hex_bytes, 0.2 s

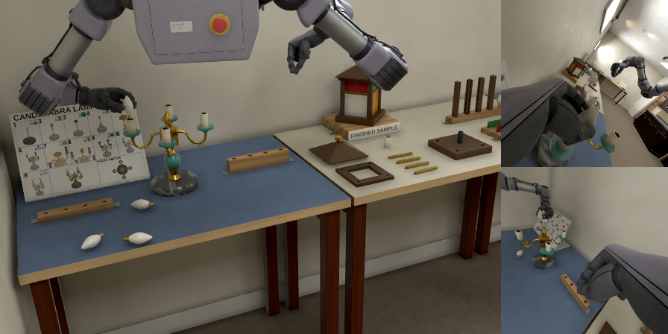R 119 455 1812, -25 94 -22, -76 -5 65, 0, tips 15 41 124, 21 52 125, 5 49 125, -12 41 60, -27 39 55. L -424 532 1767, 74 30 -60, -63 1 -77, 25, tips 15 -26 124, 22 -67 125, 5 -67 126, -12 -42 56, -28 -40 51. Base. Camera 831, -2 40 92, 100 5 0

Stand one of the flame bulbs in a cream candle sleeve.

800800800800800800FFF8008008008008008008008008008008008008008008007DB80580D800800800E36800800800800800800800800800800800800800800800800800800
